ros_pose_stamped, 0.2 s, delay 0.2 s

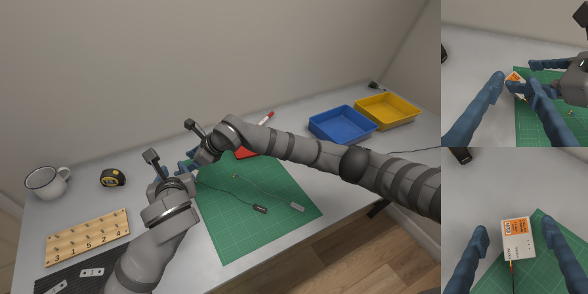R 648 93 872, 42 45 -79, 73 -68 0, 78. L 564 147 971, 81 -17 -56, -13 -99 11, 30. Camera 183 184 1458, 61 -29 -73, -42 -91 1
right_pose: {position: {x: 0.6479, y: 0.0926, z: 0.8716}, orientation: {x: -0.866, y: -0.377, z: -0.300, w: 0.131}}
right_gripper: {position: 0.0777}
left_pose: {position: {x: 0.5640, y: 0.1466, z: 0.9709}, orientation: {x: 0.881, y: -0.032, z: 0.465, w: 0.079}}
left_gripper: {position: 0.0302}

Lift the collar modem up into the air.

right_pose: {position: {x: 0.6572, y: 0.1015, z: 0.8481}, orientation: {x: -0.866, y: -0.377, z: -0.300, w: 0.131}}
left_pose: {position: {x: 0.5640, y: 0.1466, z: 0.9711}, orientation: {x: 0.881, y: -0.032, z: 0.465, w: 0.079}}
